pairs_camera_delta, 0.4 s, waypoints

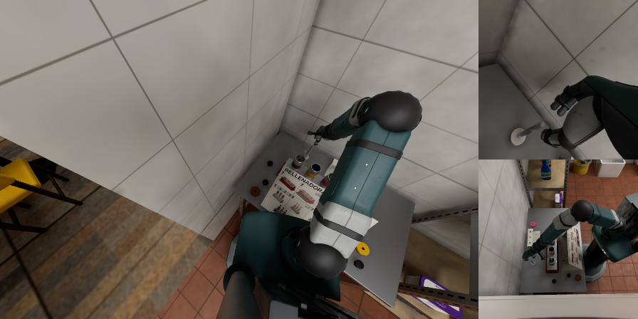R 442 -108 915, 0 51 86, 43 -78 46, 34, tips 15 22 124, 24 72 125, 7 72 125. Base. Camera 931, 0 -51 -86

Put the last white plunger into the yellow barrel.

position x=+6 y=+7 z=+25 rotation rx=+0.3 ry=+0.2 rz=+0.0 grip=+1 thumb thumb_x=+0 thumb_y=+0 thumb_z=+0 index index_x=+0 index_y=+0 index_z=+0 middle middle_x=+0 middle_y=+0 middle_z=+0 | base forward=+0 left=+0 turn_left=+0.0
